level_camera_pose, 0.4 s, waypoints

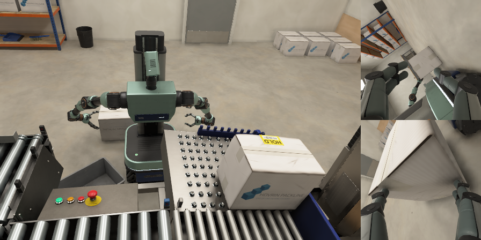R -648 1413 1735, 67 53 51, 7 65 -76, 126, tips 0 -75 145, 12 75 147, -12 74 146. L 151 1429 1824, -92 23 31, -1 78 -63, 52, tips 0 35 145, 12 -34 147, -12 -34 147. Camera 1613, 4 62 79, 100 -7 0
R338853684567553551507565424126t500500500i500500500m500500500 L538857706408523531499578437052t500500500i500500500m500500500

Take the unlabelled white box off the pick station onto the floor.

R356854690577547543503565424126t500503502i500499499m500499499 L538857706408523531499578438053
